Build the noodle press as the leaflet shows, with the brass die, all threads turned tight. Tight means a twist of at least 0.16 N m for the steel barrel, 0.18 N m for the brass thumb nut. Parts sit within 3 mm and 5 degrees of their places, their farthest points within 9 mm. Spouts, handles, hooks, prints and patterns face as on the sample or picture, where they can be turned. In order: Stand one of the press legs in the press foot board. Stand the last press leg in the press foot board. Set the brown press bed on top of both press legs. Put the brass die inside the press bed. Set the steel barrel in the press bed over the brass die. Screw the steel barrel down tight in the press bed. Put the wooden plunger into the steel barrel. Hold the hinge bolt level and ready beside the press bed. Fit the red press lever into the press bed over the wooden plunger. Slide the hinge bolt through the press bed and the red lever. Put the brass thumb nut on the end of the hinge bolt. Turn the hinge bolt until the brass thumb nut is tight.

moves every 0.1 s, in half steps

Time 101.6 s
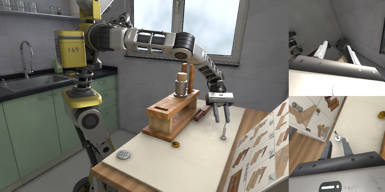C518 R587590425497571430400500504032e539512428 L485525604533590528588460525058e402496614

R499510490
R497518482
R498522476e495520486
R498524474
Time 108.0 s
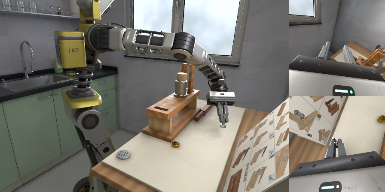C518 R586585424497571430400500504009e538511424 L528526558599512501502493400042e429505612

R503422591 L543580411446544498500e529588486
R501424590 L541576417452540502500
R501424590 L537554439468528504500
R503424591 L533526464484514501500
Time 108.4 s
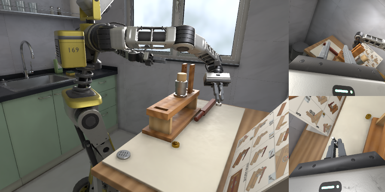C518 R587569443497571430400500505009e540505435 L537541541595508471476461411042e435523608

R501424592500500502500 L519508485494506500500
R499428592502500504500
R493438588507496511500e496472572 L500500500
R490450583515492519500e493470570
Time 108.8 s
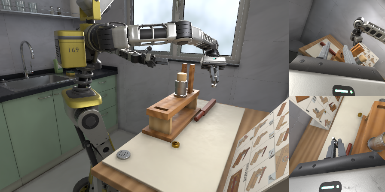C518 R587553464495573431400496503009e540499450 L539543539595507468474459413042e437525607

R482464581524488528500
R474476580531484537500
R466488576541478543500
R460498573549474546500
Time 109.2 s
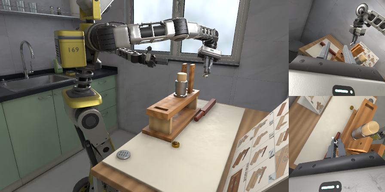C518 R581547481481583448405471487009e539497460 L539543539595507468474459413042e437525606

R458502573557470544500
R456502575561466543500
R456500573565466537500
R456500573568466531500e508510477
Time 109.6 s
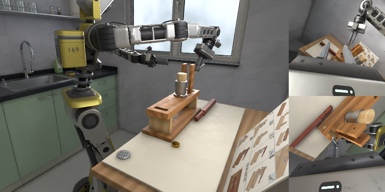C518 R572548497462591481425458448009e539499459 L539543539595507468474459413042e437525606

R458498573570466525500
R458498575571468521500
R460498575573470516500
R460496575575472510500
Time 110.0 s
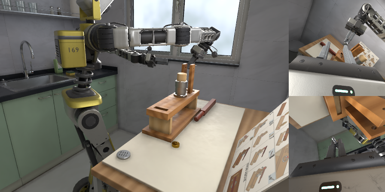C518 R563547514448583518448485416009e540504453 L539543539595507468474459413042e437525607

R460494573578474502500
R462492573578476498500
R465492569577480494500
R467494564571486489500
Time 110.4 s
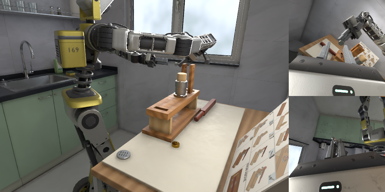C518 R554545530442564551465537414009e540514446 L539542539595507468474459413042e437525607

R476494546553492490500
R486496529533496494500
R493498515516498497500
hold
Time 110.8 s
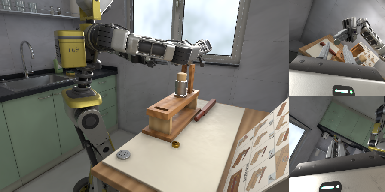C518 R551544537443550565471561427009e539520444 L539543539595507468474459413042e437525607

hold
hold
L504500498
L510500495
L519498493500498502500
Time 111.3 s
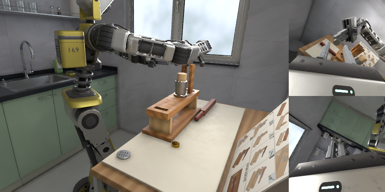C518 R551544537443550565471561427009e539520444 L540543539595507468474459413042e438525606

L525498492
L525500490
L523502492
L514502495
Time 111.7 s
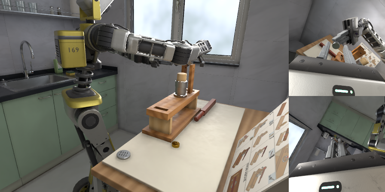C518 R551544537443550565471561427009e539520444 L546542537595508469475458413042e443525604

L508502499
hold
hold
L500500500500500500460
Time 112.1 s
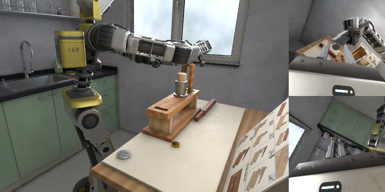C518 R551544537443550565471561427009e539520444 L547543536595508469475458413042e444525603

L500500500500500500460
L500500500500500500465
hold
L498498498
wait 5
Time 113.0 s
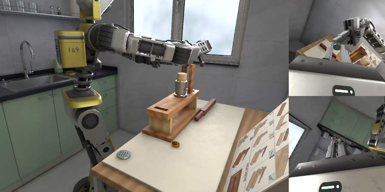C518 R551544537442550564471561426009e539520444 L547543537595508470476458412023e444525603

R500502500500500500516
hold
hold
hold
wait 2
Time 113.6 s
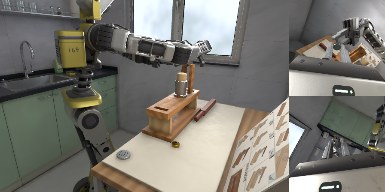C518 R551545537442550564471561426025e539520444 L546543536595508469475458413023e443525603

R507494492
R515488483500500498500
R527480466500500494500
R536478447501498490515
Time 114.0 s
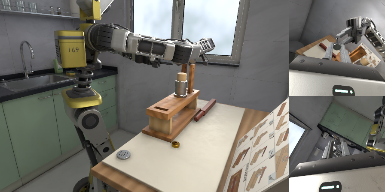C518 R555542532444552564473562426025e540519442 L546543537595508469475458413023e443525603

R546482423504494480500
R549490408504488470500
R548498395503484462500
R549504389503482456500
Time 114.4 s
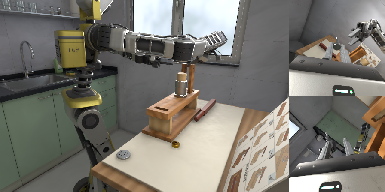C518 R565540511452563561496568427040e539515431 L546543537595508469475458413023e443525603

R548512391502480454500
R548522399499478456500
R546538417497476456500
R545556435497474458500
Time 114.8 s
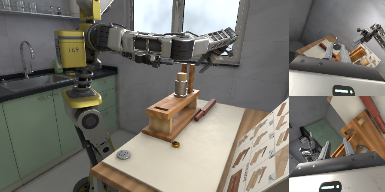C518 R576546490466577554531563429040e536513420 L546543537595508469475458413023e443525603

R543578457495472458500
R542596473495472458500
R539608487493472459500
R539616495491470461500
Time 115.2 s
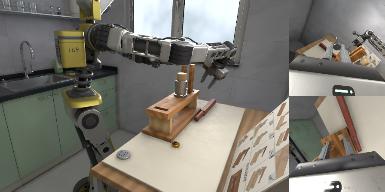C518 R585568485481588544563546437040e535518420 L546543537595508469475458413023e443525603

R536620501489470461500
R532612502491474465500
R522584506494482477500
R509554509497492490500
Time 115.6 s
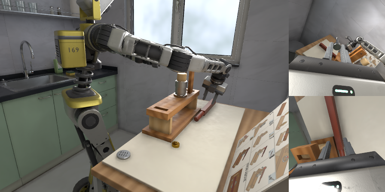C518 R590589486493593536580527447040e536525425 L547543536595508469475458413023e443525603

R502526506498498496500
hold
hold
hold
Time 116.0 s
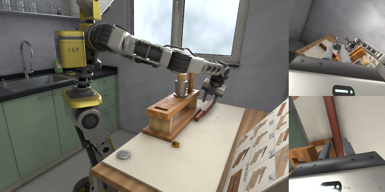C518 R590591486493593536581526447040e536526426 L546543536595508469475458413023e443525603

R500508504
R499516508
R497526512
R499532512498500500500
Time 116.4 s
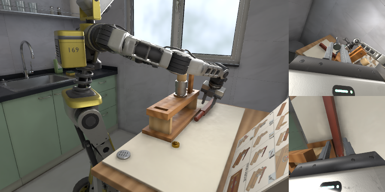C518 R590595488493593536581526447040e536528428 L546543537595508469475458413023e443525603

R499532514
R497528512
R498518506
R500508502
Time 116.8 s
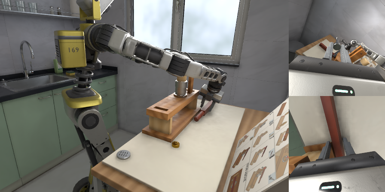C518 R590600490493593535581526447040e536530432 L546543537595508469475458413023e443525603

hold
hold
R500498500500500500460
hold
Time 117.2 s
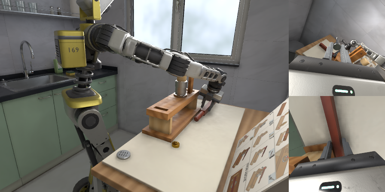C518 R590600490494593535581526447027e536530432 L546543537595508469475458413023e443525603

hold
hold
hold
hold
R498494500 L490500493498500498500e498500502
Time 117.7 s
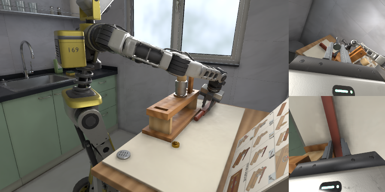C518 R590600490494593535581525447025e536530432 L546543536595508469475458413023e443525603

R496480500 L475498486
R492450493 L452498474496502496500
R487422485500498496500 L433498465494504494500
R480402472498496494500 L425496462495504492500e467528506
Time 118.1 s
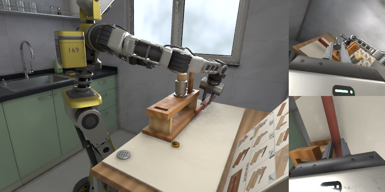C518 R588587488495594534582524447025e536526425 L535542530594504467472456414023e439528604

R471396464498494494500 L429496462494504494500e472524504
R467392459498492494500 L446498470496504496500e480520500
R465392459498492494500 L467500481498502496500e488514499
R465392459496492494500 L487500493498500498500
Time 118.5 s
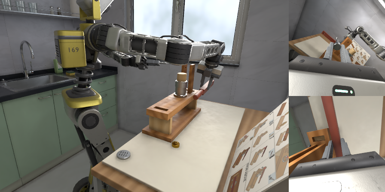C518 R581564479498595533585518451025e532516411 L524542525594500466469456416023e435532605

R465392459496492494500 L496500498
R465392459496492494500
R465390459496494494500
R465392461496494494500
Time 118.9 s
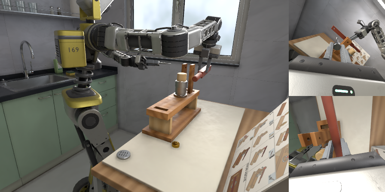C518 R573541470502596530589512455025e527508402 L524542525594500466469455416023e435533605

R463396465498492494500
R456408477498492494500
R447422490496492494500
R437440509496492494500
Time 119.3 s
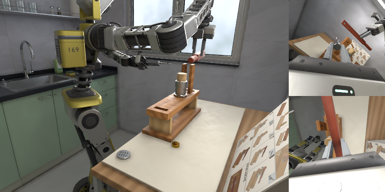C518 R562522466506596528591506460025e524504398 L524542525594500466469455416023e435533605

R428456525496492494500
R421474540496492496500e505484508
R420488550496494496500
R438496543498496496500
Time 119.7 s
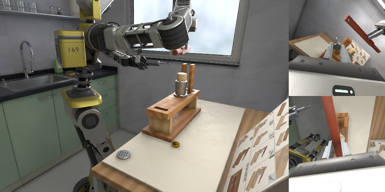C518 R546517475509597525593501464025e525501400 L524542525594500466469455416023e435533605

R462498527498496498500
R481498513
hold
R500500500502500500500
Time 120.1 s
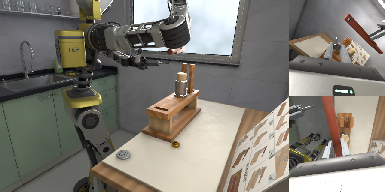C518 R542517477509597524594500466025e527500402 L524542525594500466469455416023e435533605

hold
hold
B500500499
B500500489
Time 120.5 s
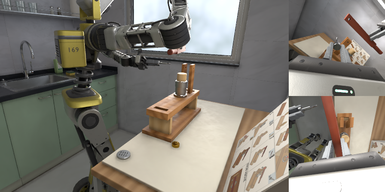C518 R542517477509597525594500465025e527500402 L525542525594500465469455416023e435533605

B500500472
B500500455
R500498496 L500500496 B500500445
B500500444
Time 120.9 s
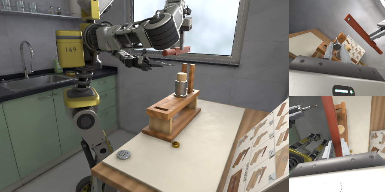C518 R540517461512596523588500452025e516500390 L529542510588500452457455421023e449533603

B500500452
B500500467
B500500486
R500500504 L500498504
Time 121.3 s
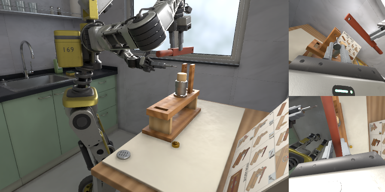C518 R537517451514596522584501445025e505500381 L531542502584500445451455425023e461533600

hold
hold
hold
R500524500 L510500495
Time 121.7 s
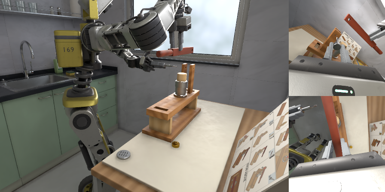C518 R537518452514596522584500446025e506500382 L531542502584500446451455425023e461533600

R502548502 L521500492
R504558502500498500500 L521500490
R502552502 L515500491
R500530502
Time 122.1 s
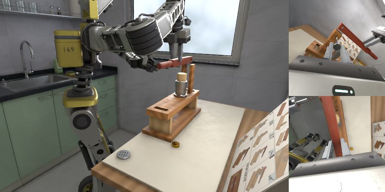C518 R538530452513597522584501446025e503504380 L535542500584500446451455425023e463533598

R500508500500500498500
hold
L500500500
hold
R500502500502500500500 L502500498502498500500
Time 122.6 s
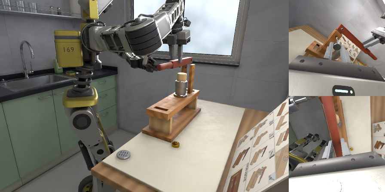C518 R538530452514597522584500446025e503504379 L535542500584500446451455425023e464533598

R500504502504500502500 L504500498
R500506500504500502500 L506500496
R500506500504500502500 L508500499
R500508500 L508500499500500502500
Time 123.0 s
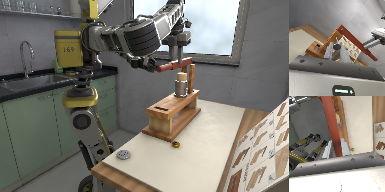C518 R538531453513596525585503447025e502505378 L536542500584500446452456424023e465533597

R500510500 L506500498
R500514500
R498520500
R498524500
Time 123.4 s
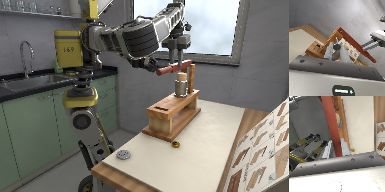C518 R538535453512596525584503447025e501505378 L537542500584501446452455424023e465532596

R500526500
R500522500
R500518500
R500512500
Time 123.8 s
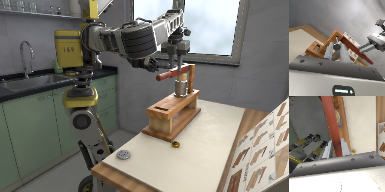C518 R538540453512596525584503447025e499506377 L537542500584501446453455424023e465532596

R500506500
hold
R500502500
hold
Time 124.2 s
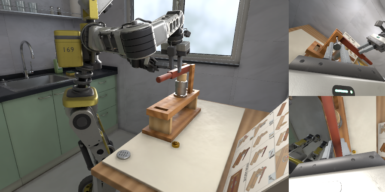C518 R538541453513596525584503447025e499507377 L537542500584501446453455424023e465532596

hold
hold
R500500502500500502500 L502498498
L504498496
L506500496
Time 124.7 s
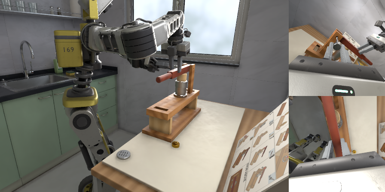C518 R538541453512596525584504447025e499507377 L537542499584501446453455424023e466532596

L506500494
L511500493
L515498491
L517498489
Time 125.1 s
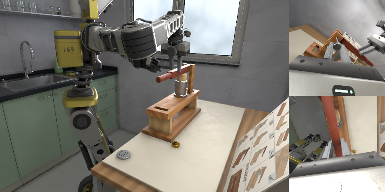C518 R538541453512596525584504447025e499507377 L540542498584501446453455424023e468533594

L517500489e515494489
L517500491
L513500493
L506500494
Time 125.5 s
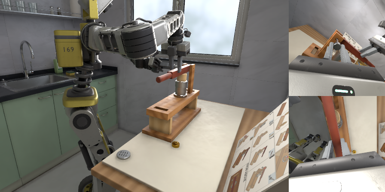C518 R538541453512596525584504447025e499507377 L543542495584501446452455424023e470532592

hold
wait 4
L500500502
hold
hold
